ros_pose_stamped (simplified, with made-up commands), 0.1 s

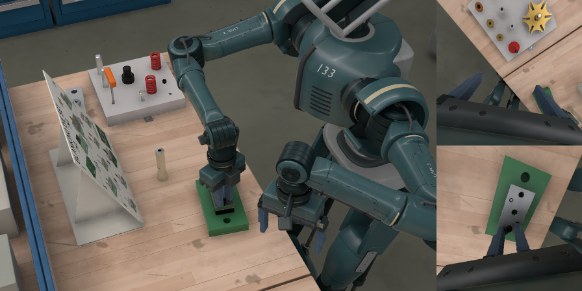R 373 55 72, -1 1 -100, -91 -41 1, 21. L 338 360 244, -1 -2 -100, 66 -75 1, 110. Base. Camera 769 1204 1343, -24 -70 -67, -94 34 -3
right_pose: {position: {x: 0.3727, y: 0.0553, z: 0.0716}, orientation: {x: -0.839, y: 0.544, z: 0.006, w: 0.000}}
right_gripper: {position: 0.0209}
left_pose: {position: {x: 0.3378, y: 0.3600, z: 0.2439}, orientation: {x: 0.936, y: 0.351, z: -0.006, w: 0.007}}
left_gripper: {position: 0.1100}
base: {forward: 0.0000, left: 0.0000, turn_left: 0.000}

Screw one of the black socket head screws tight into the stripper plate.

right_pose: {position: {x: 0.3728, y: 0.0553, z: 0.0717}, orientation: {x: -0.944, y: 0.329, z: 0.007, w: 0.003}}
left_pose: {position: {x: 0.3378, y: 0.3601, z: 0.2439}, orientation: {x: 0.936, y: 0.351, z: -0.005, w: 0.007}}
base: {forward: 0.0001, left: 0.0000, turn_left: 0.000}
